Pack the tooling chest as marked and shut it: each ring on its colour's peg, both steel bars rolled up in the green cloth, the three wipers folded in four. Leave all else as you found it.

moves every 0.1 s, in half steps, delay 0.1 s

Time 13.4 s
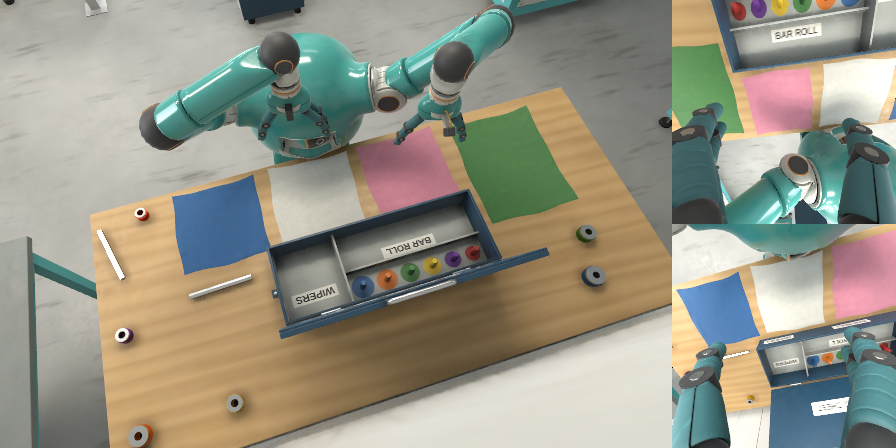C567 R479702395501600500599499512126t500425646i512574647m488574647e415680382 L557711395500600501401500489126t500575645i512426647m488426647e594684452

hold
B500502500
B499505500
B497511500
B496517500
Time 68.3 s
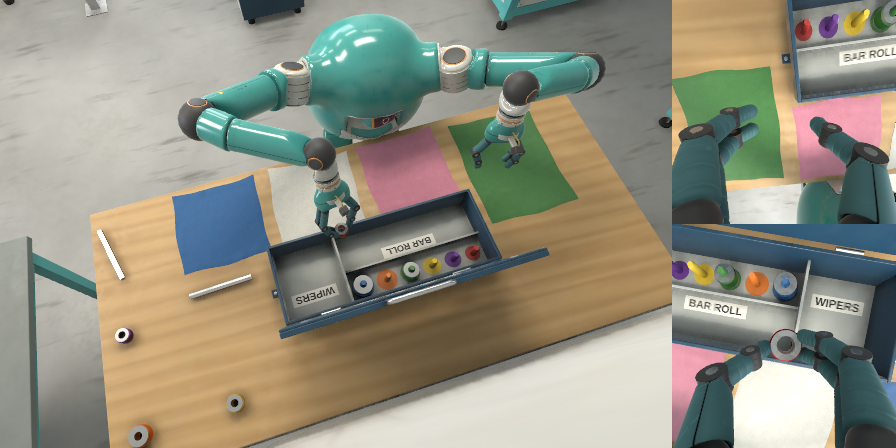C567 R511751356522591466416500446027t500478645i512522646m488522646e427701400 L604742396503598482401501488058t500538645i512463647m488463647e660713445

R587502501500478500500e562490464
R590502498499478498500e565490467
R588502499499476498500e566494469
R588504499500476500500
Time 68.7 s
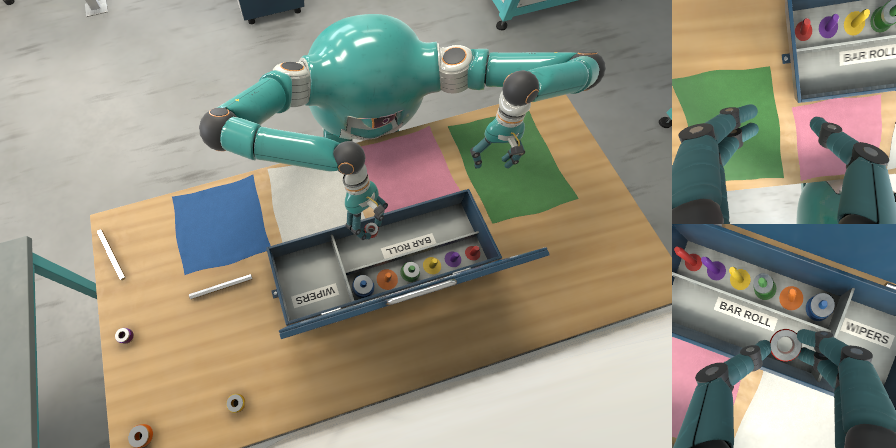C567 R530751356527591470427500432027t500478645i512522646m488522646e442700392 L604742396503598482401501488058t500538645i512463647m488463647e660713445

R587506498500476500500
R588510499499476498500
R588512499499478498500
R588512499499480498500e576508481
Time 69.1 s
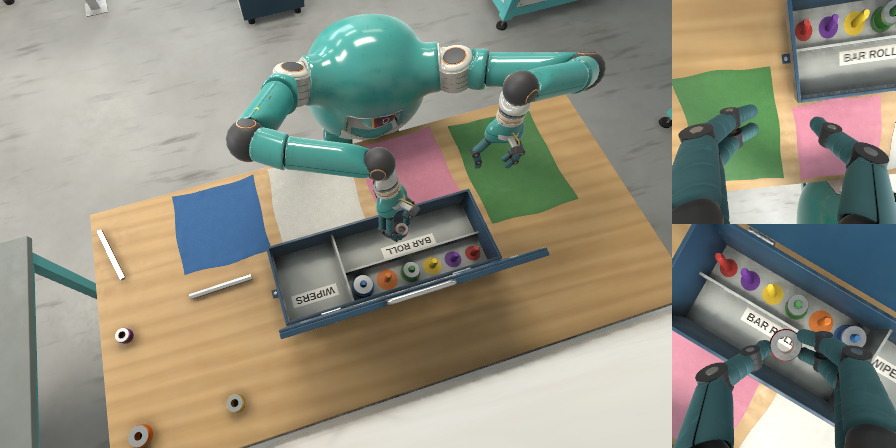C567 R547753356531591475438500422027t500478645i512522646m488522646e453701387 L604742396503598482401501488058t500538645i512463647m488463647e660713445

R588514499500482500500e577510486
R585516499500482500500e576514488
R585520499499482498500
R585522499499482498500
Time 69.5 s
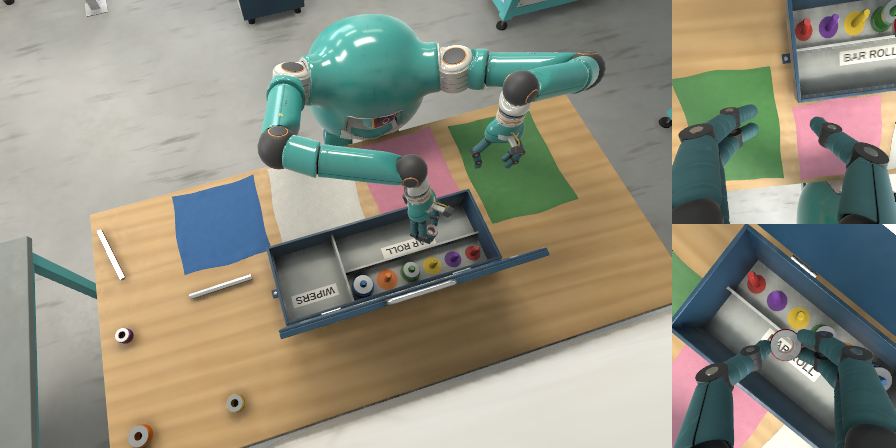C567 R569757356535592480451500413027t500478645i512522646m488522646e475705383 L604742396503598482401501488058t500538645i512463647m488463647e660713444

R587522501499480498500
R575520501499482498500
R558514500499486498500
R536508500500492500500
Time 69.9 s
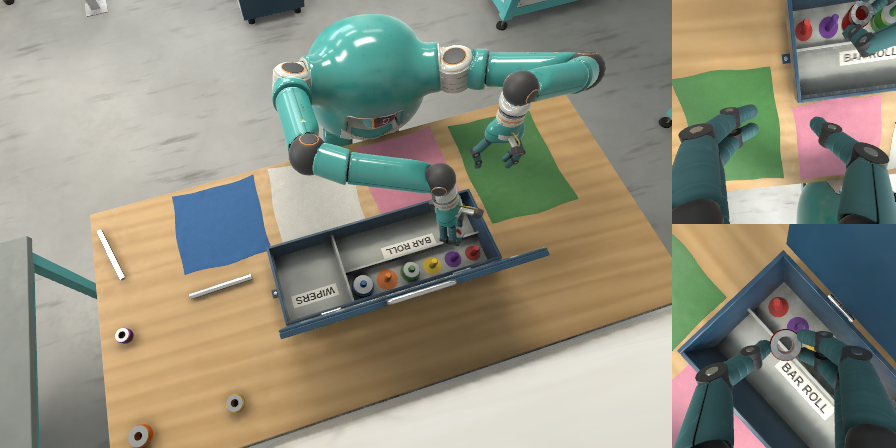C567 R585761357538591485463500407027t500478645i512522646m488522646e490711383 L604742396503598482401501488058t500538645i512463647m488463647e660713444

hold
hold
hold
R500500500499500498500
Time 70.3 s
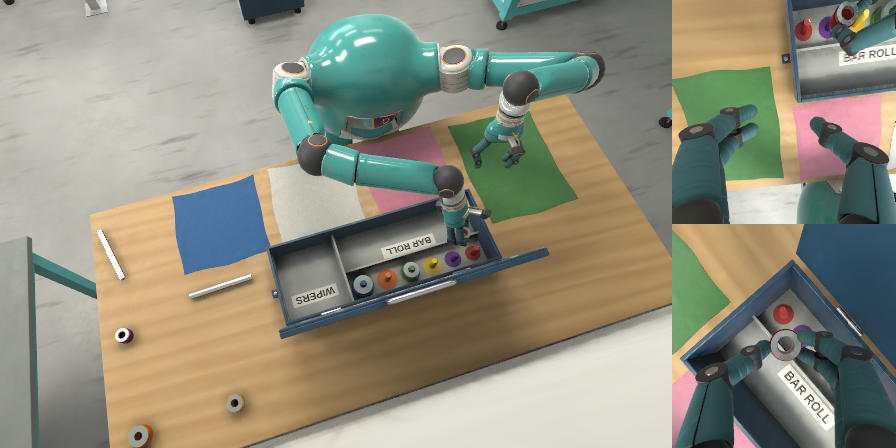C567 R587762357538592486464500407027t500478645i512522646m488522646e492711383 L604742396503598482401501488058t500538645i512463647m488463647e660713445

R502500499
R509504496497500499500
R520510494496500501500
R532518491494500502500
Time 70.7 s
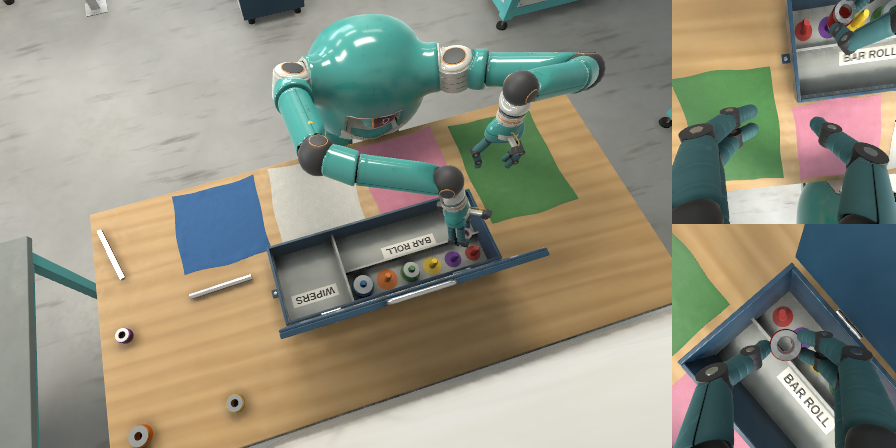C567 R589763356538591484464499407027t500478645i512522646m488522646e494712384 L604742396503598482401501488058t500538645i512463647m488463647e660713445

R542522487493500500500
R544526488492500498500
R541528490492500498500
R529526493
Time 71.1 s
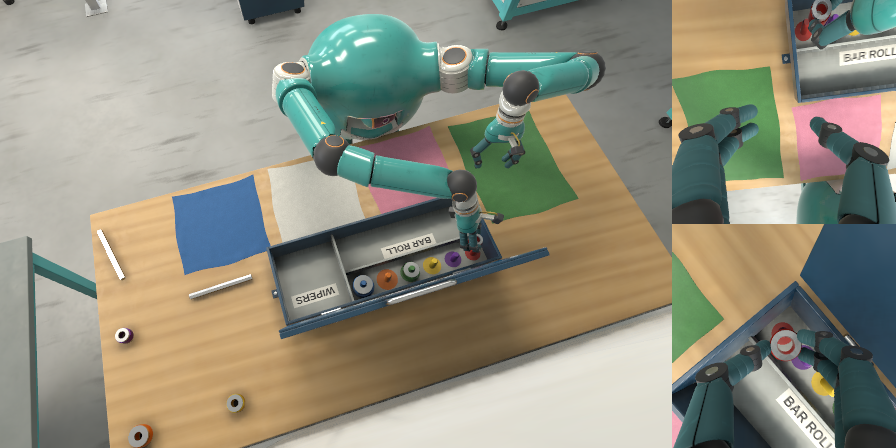C567 R597768354538590480464495407027t500478645i512522646m488522646e501715385 L604742396503598482401501488058t500538645i512463647m488463647e660713445

R517522493497500499500
R507512496
hold
hold
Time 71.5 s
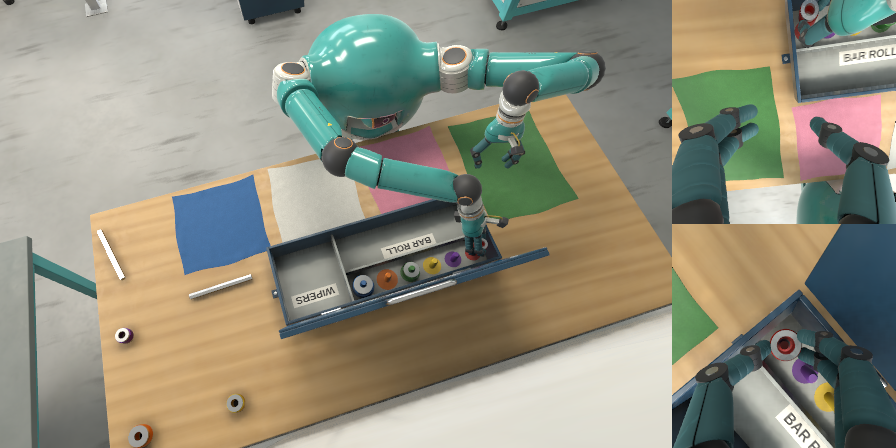C567 R600772352538590478464493407027t500478645i512522646m488522646e506718387 L604742396503598482401501488058t500538645i512463647m488463647e660713445

R499500503
R497502502
R498508501
R500516500500498500500
R501520502
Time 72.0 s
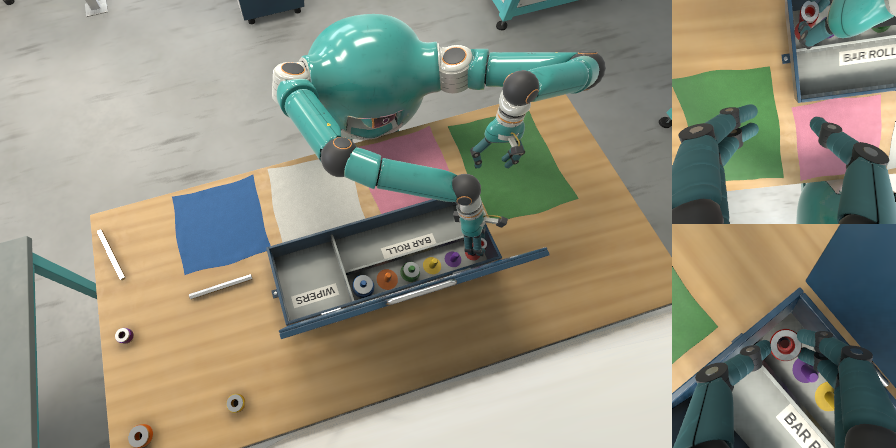C567 R600773353538590478464493407027t500478645i512522646m488522646e505719386 L604742396503598482401501488058t500538645i512463647m488463647e660713445

R500520500500496500500
R500520500
R498522501500498500500
R498522501500498500500
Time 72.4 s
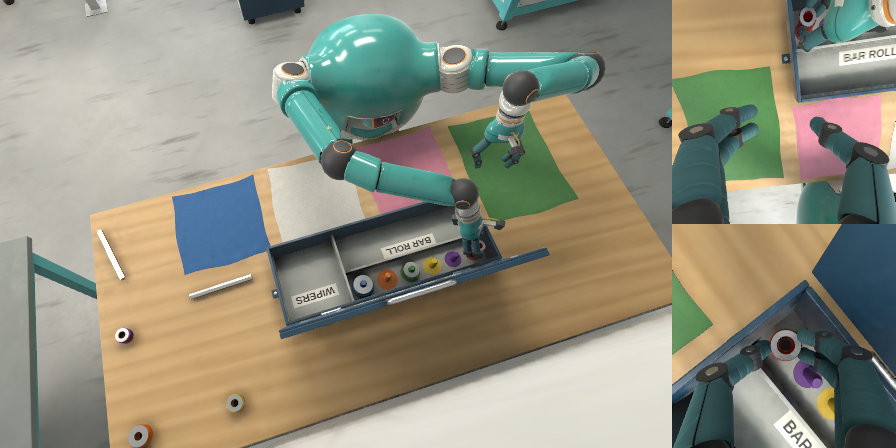C567 R600777353539590479466493406027t500478645i512522646m488522646e505722385 L604742396503598482401501488058t500538645i512463647m488463647e660713445

R500520500500496500500
R501520502
R501520502500498500500
R501514502
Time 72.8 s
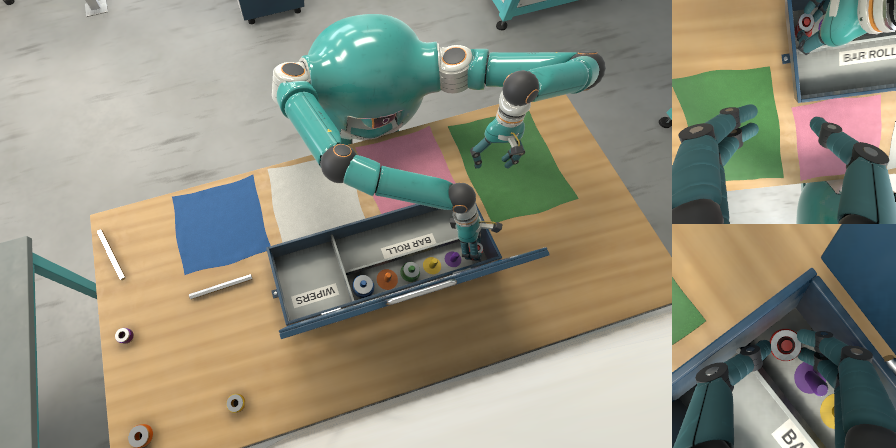C567 R600782353539590480468493406027t500478645i512522646m488522646e505724385 L604742396503598482401501488058t500538645i512463647m488463647e660713445

hold
hold
Rt500509497i500492498m500492497 L500500500
Rt500503499i500497499m500497499
Rt500499500i500501500m500501500
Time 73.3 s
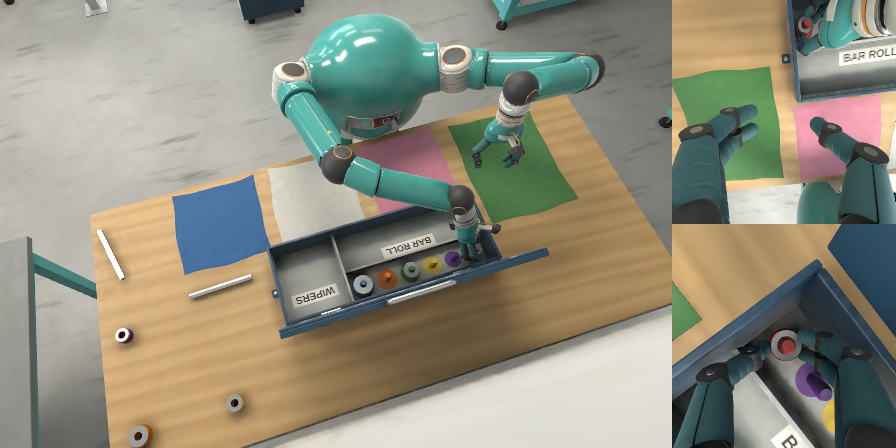C567 R600783353539590480468493405027t500478645i512522646m488523646e505725385 L604742396503598482401501488058t500538645i512463647m488463647e660713445

Rt500498500i500502500m500502500
Rt500496500i500503500m500503500
Rt500496500i500503500m500503500
hold
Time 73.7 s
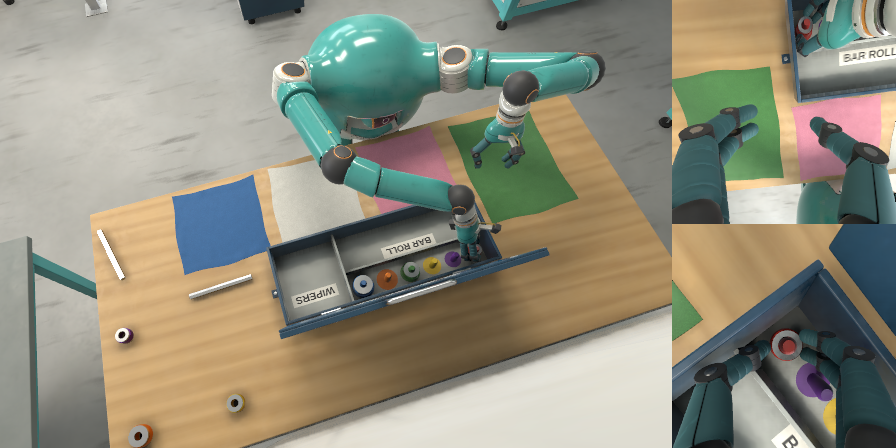C567 R600783353539590480468493405032t500476645i512525647m488526647e505725385 L604742396503598482401501488058t500538645i512463647m488463647e660713444

hold
Rt500498500
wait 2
R499482498
R497460499
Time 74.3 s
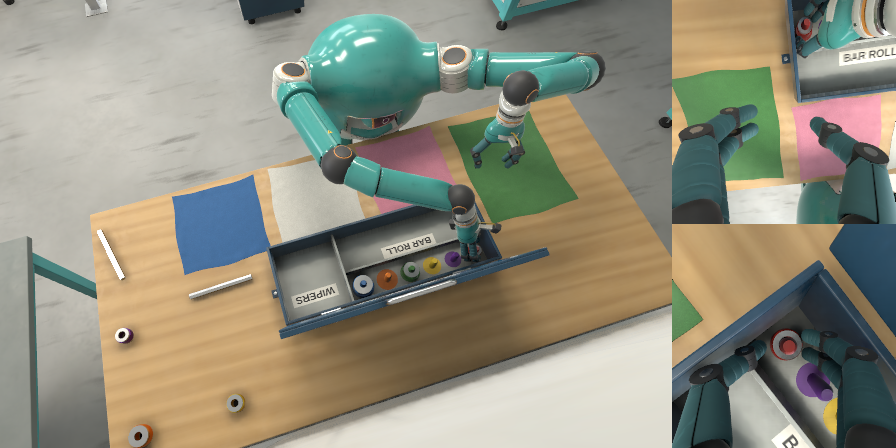C567 R600783353539590480468493405038t500472645i512527647m488528647e505724385 L604742396503598482401501488058t500538645i512463647m488463647e660713444

R494438502
R487426506e489454505
R472422509506502501500e476448504
R458428513510506501500e463456498
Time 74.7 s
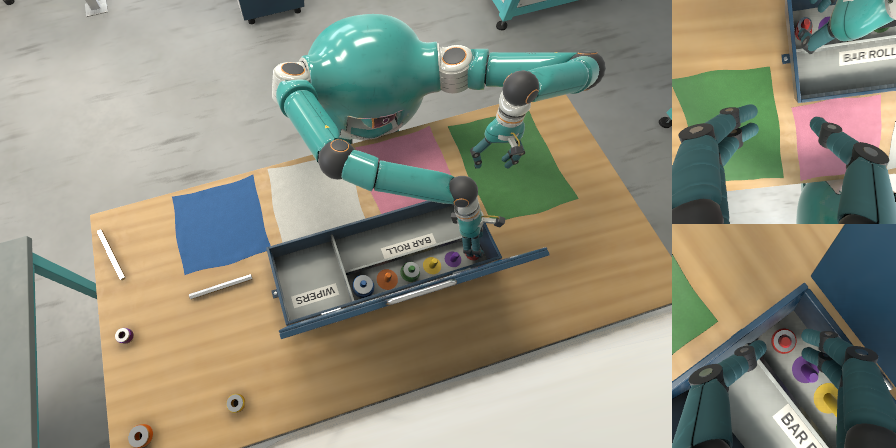C567 R598771353539590480468493405039t500472645i512527647m488528647e503718386 L604742396503598482401501488058t500538645i512463647m488463647e660713445

R445438515510506501500
R437448513510508501500
R427460510508516502500
R421472507504524502500
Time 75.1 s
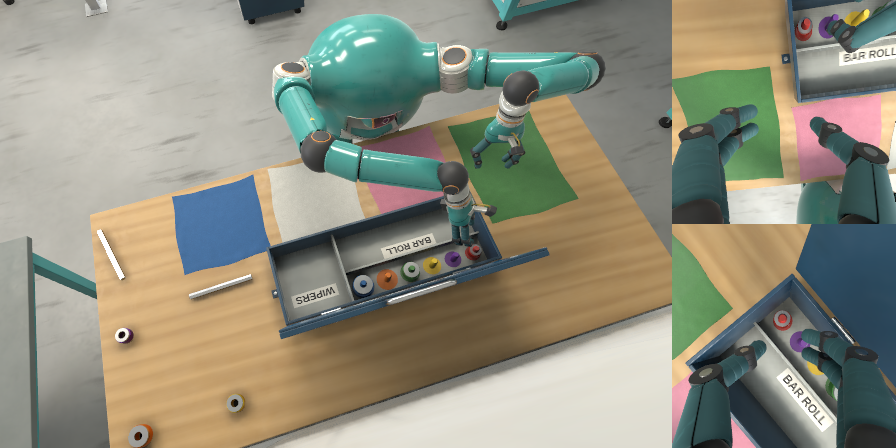C567 R587757356538591484464499407039t500471645i512527647m488528647e492709385 L604742396503598482401501488058t500538645i512463647m488463647e660713444

R415482506502526503500
R416490503504526502500
R415494501504526502500
R413492499502524503500e427476512
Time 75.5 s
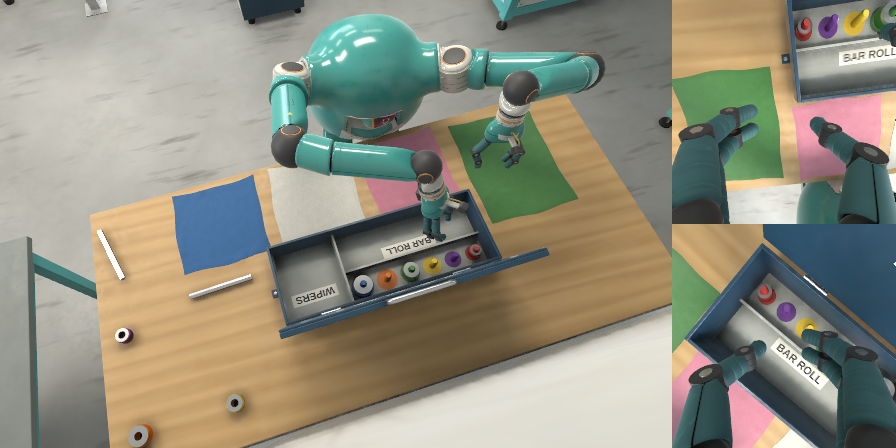C567 R567752357533592479445501416039t500471645i512527647m488528647e472702384 L604742396503598482401501488058t500538645i512463647m488463647e660713445

R415490501501524502500
R415490501501526502500
R415494501504526502500
R416492500504524502500
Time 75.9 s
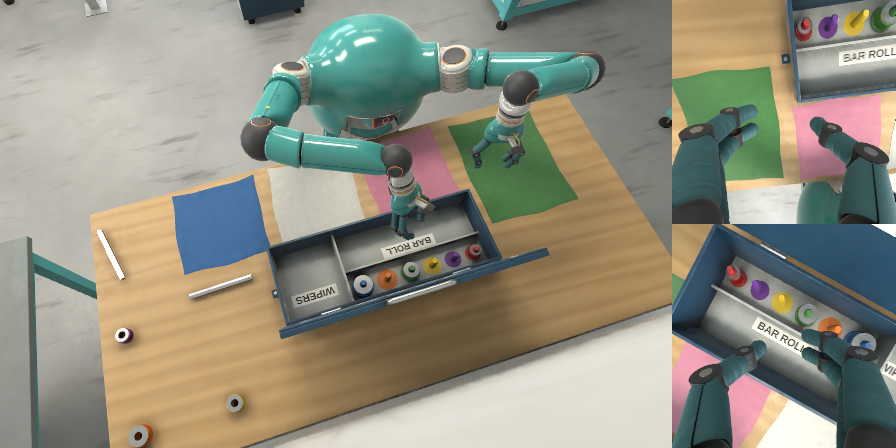C567 R548751357528592474430501428039t500471645i512527647m488528647e456699388 L604742396503598482401501488058t500538645i512463647m488463647e660713445

R416492500502524503500
R415492501502526503500e439488528
R415492501502526503500e440490530
R415492501502524503500e440496530
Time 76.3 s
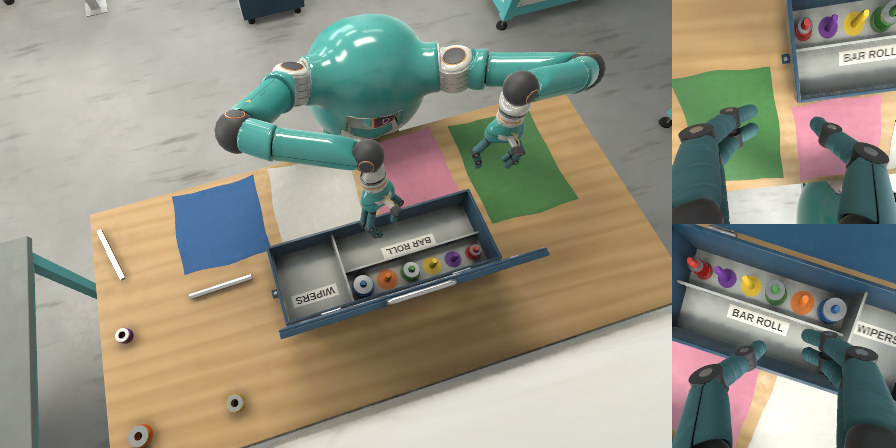C567 R529749357522593471418501443039t500471645i512527647m488528647e443697393 L604742396503598482401501488058t500538645i512463647m488463647e660713445

R415492498502524503500e442500531
R419492501501524502500
R433494501501520502500
R452496500501516502500
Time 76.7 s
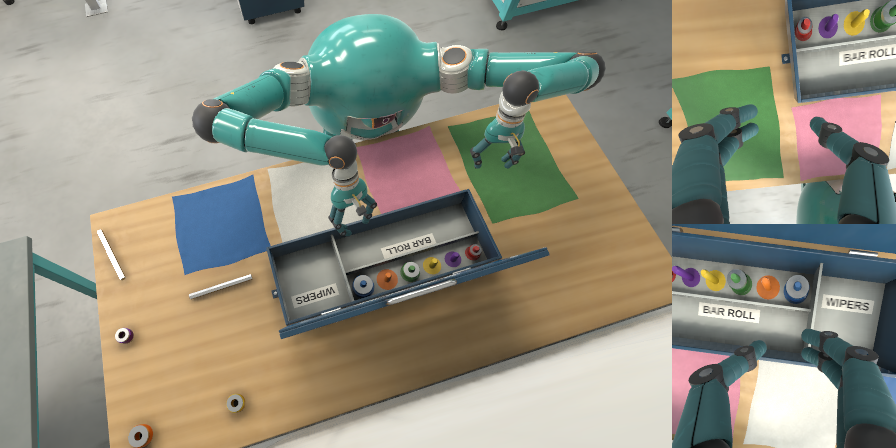C567 R511747357515594468409500458039t500471645i512527647m488528647e431698400 L604742396503598482401501488058t500538645i512463647m488463647e660714444

R476498499
hold
R500500500
hold
hold
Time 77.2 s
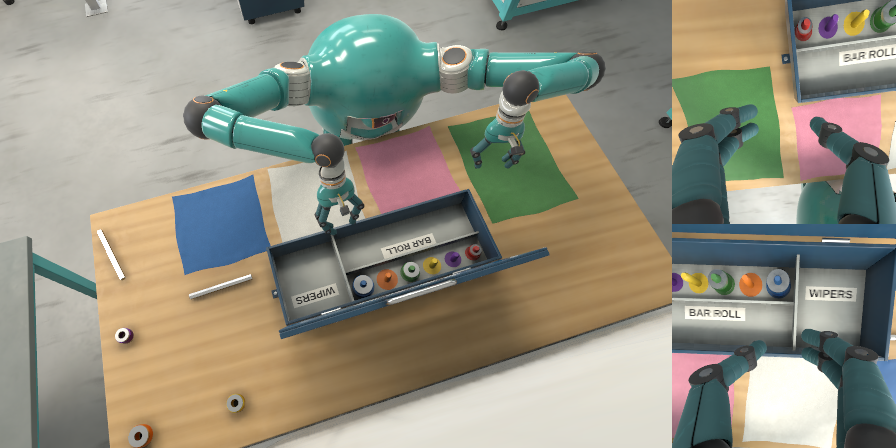C567 R506747356513594468407500463039t500471645i512527647m488528647e429698401 L604742396503598482401501488058t500538645i512463647m488463647e660714444

B500497503
B499493509
B498488516
B497484522
B496480528
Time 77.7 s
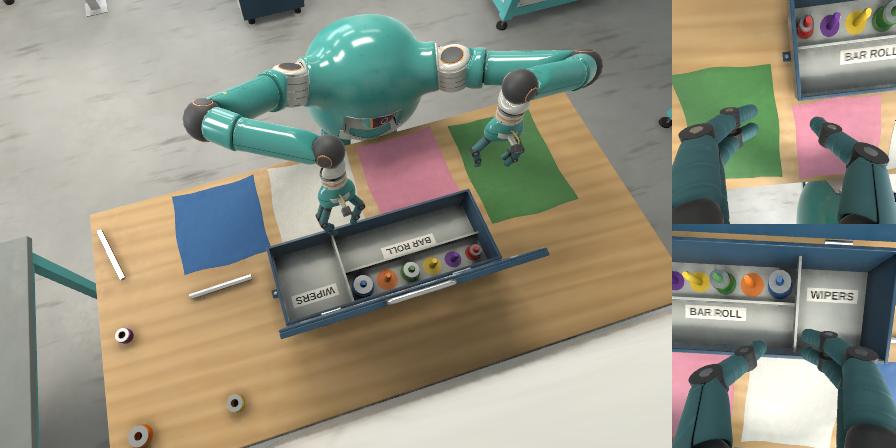C567 R507747356514594468409500460039t500471645i512527647m488528647e428698397 L604742399503598482401501485058t500538645i512463647m488463647e657714450

B496476533
B496472538
B496468542
B495466546
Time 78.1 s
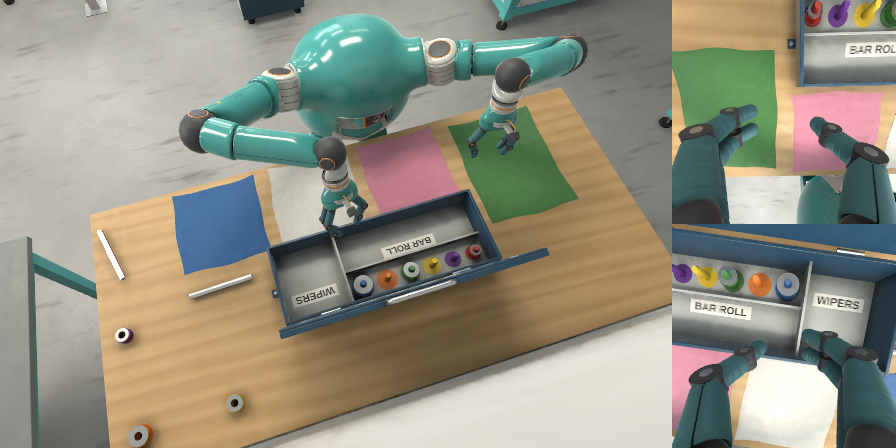C567 R510747355516594470412500452039t500471645i512527647m488528647e427698390 L602742407505598483403501476058t500538645i512463647m488463647e651714461

B495465548
B495463550
B495462551
B495462551
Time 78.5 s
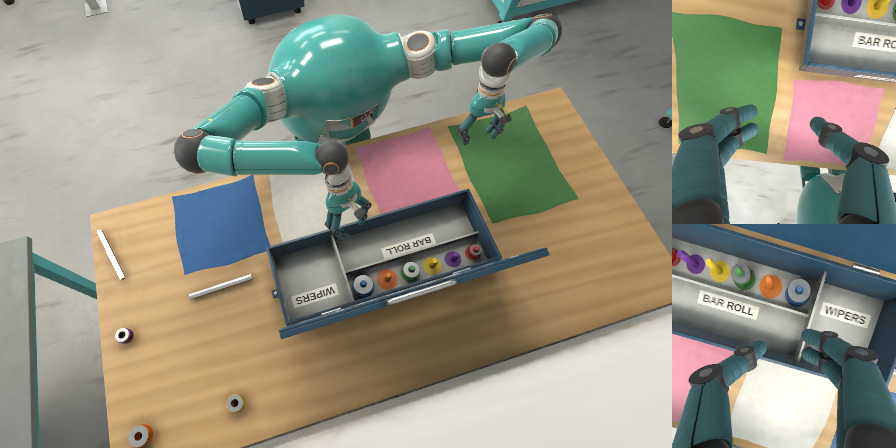C567 R514747354521594473422500438039t500471645i512527647m488528647e427698373 L597742420508598484408501461058t500538645i512463647m488463647e634714484

B495464549
B495465548
B495466546
B495468543
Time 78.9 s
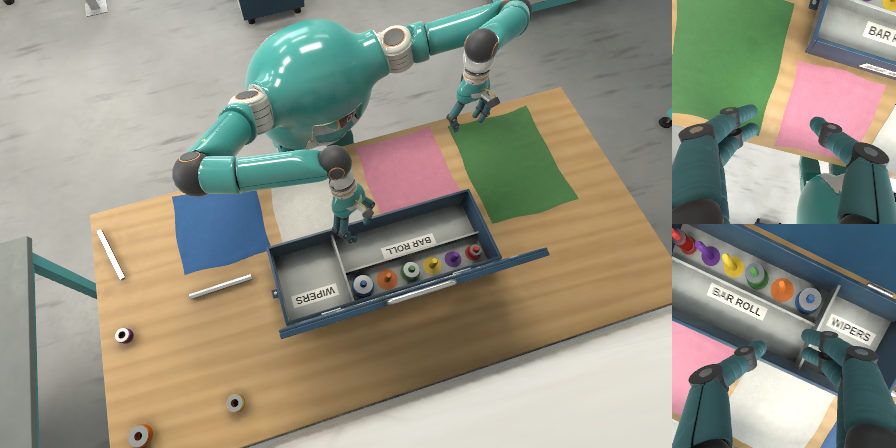C567 R517747353525594476430500428039t500471645i512527647m488528647e429698362 L591742430510598485414501449058t500538645i512463647m488463647e622714496

B496472539
B496475534
R503500501 B497479528
B497483523
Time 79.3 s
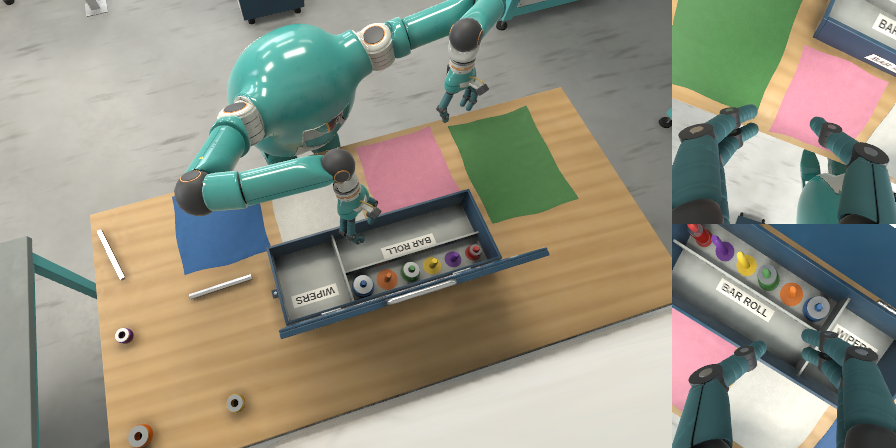C567 R521747353527594479439500420039t500471645i512527647m488528647e431698352 L584742438512598486421501439058t500538645i512463647m488463647e607714508

B498487518
B499492511
hold
hold
